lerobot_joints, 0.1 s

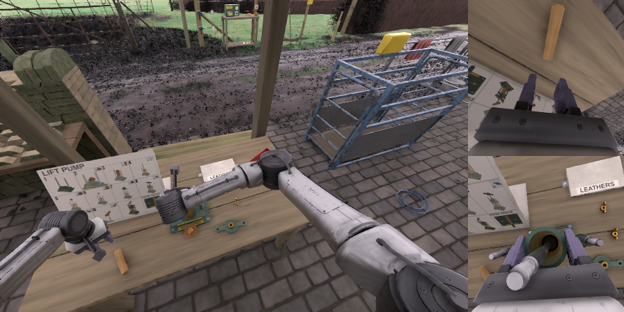R joints 69 25 -85 100 31 -94 -83, 588 -104 959, 59 -26 -77, -40 -92 0, 60. L joints 84 21 -112 58 99 -66 37, 657 188 884, 0 0 -100, -2 100 0, 34. Torso joints 372. Base. Camera 219 -53 1521, 50 -45 -74, -66 -75 0
{"right_j1.pos": 69.3, "right_j2.pos": 25.0, "right_j3.pos": -85.5, "right_j4.pos": 100.1, "right_j5.pos": 31.0, "right_j6.pos": -94.5, "right_j7.pos": -83.4, "right_grip.pos": 64, "left_j1.pos": 84.3, "left_j2.pos": 21.1, "left_j3.pos": -112.4, "left_j4.pos": 58.3, "left_j5.pos": 98.8, "left_j6.pos": -66.2, "left_j7.pos": 37.4, "left_grip.pos": 36, "t1.pos": 372.2, "forward.pos": 0.0, "left.pos": 0.0, "turn_left.pos": 0.0}

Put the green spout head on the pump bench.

{"right_j1.pos": 71.8, "right_j2.pos": 25.3, "right_j3.pos": -83.6, "right_j4.pos": 101.8, "right_j5.pos": 33.7, "right_j6.pos": -97.1, "right_j7.pos": -84.5, "right_grip.pos": 53, "left_j1.pos": 84.3, "left_j2.pos": 20.9, "left_j3.pos": -112.4, "left_j4.pos": 58.0, "left_j5.pos": 98.9, "left_j6.pos": -66.3, "left_j7.pos": 37.2, "left_grip.pos": 36, "t1.pos": 372.5, "forward.pos": 0.0, "left.pos": 0.1, "turn_left.pos": 0.0}
